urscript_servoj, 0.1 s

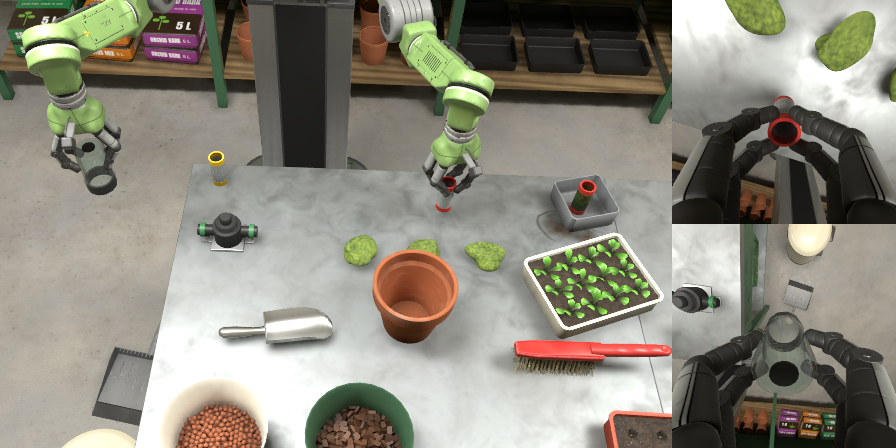R joints 15 24 72 14 124 143 -170, 597 -334 1120, 0 0 -100, 16 -99 0, 39, tips 19 -27 145, 18 28 146, -18 26 146, -18 -25 145. L joints 20 -6 70 44 129 136 -139, 507 352 990, 0 0 -100, 37 -93 0, 8, tips 19 12 145, 18 -13 145, -18 -12 144, -18 13 145. Torso joints 812. Base. Camera 1457 144 2110, -60 -1 -80, -5 100 2
servoj([0.2584, 0.4225, 1.2614, 0.2466, 2.1646, 2.4887, -2.9679]) # right
rq_move(176) # right
set_thumb([0.019, -0.027, 0.145]) # right
set_index([0.018, 0.028, 0.146]) # right
set_middle([-0.018, 0.026, 0.146]) # right
set_ring([-0.018, -0.025, 0.145]) # right
servoj([0.3496, -0.1133, 1.2148, 0.7680, 2.2527, 2.3687, -2.4324]) # left
rq_move(238) # left
set_thumb([0.019, 0.012, 0.145]) # left
set_index([0.018, -0.013, 0.145]) # left
set_middle([-0.018, -0.012, 0.144]) # left
set_ring([-0.018, 0.013, 0.145]) # left
set_torso([0.812])
set_base([0.000, 0.000, 0.0000])

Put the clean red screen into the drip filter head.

rq_move(206) # right
set_thumb([0.018, 0.008, 0.128]) # right
set_index([0.022, -0.021, 0.117]) # right
set_middle([-0.014, -0.019, 0.122]) # right
set_ring([-0.014, 0.018, 0.123]) # right
servoj([0.3438, -0.1135, 1.3438, 0.7007, 2.1606, 2.4948, -2.5184]) # left
rq_move(255) # left
set_thumb([0.019, 0.005, 0.142]) # left
set_index([0.018, 0.000, 0.140]) # left
set_middle([-0.018, -0.001, 0.140]) # left
set_ring([-0.018, 0.001, 0.139]) # left
set_base([0.000, 0.000, 0.0001])
